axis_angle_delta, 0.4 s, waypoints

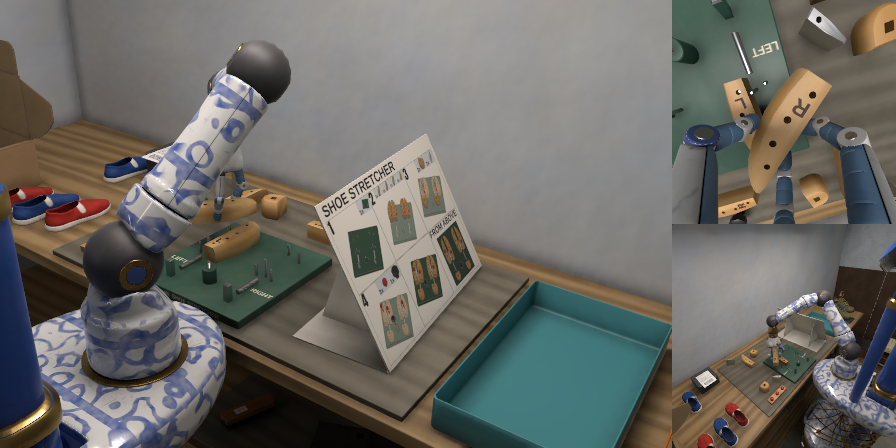R 463 209 115, -8 9 -99, 73 69 1, 44, tips 0 -38 147, 23 14 145, -22 14 145. Base. Camera -499 -753 754, 74 51 -45, 58 -82 3

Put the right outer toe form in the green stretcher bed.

position: -0.2 -11.4 0.0; rotation: -0.01 0.05 1.00 28.2; gripper: 2.9; thumb: 0.0 0.9 -0.2; index: -0.1 -0.6 -0.1; middle: 0.0 -0.6 -0.1
base: 0.0 0.0 0.0
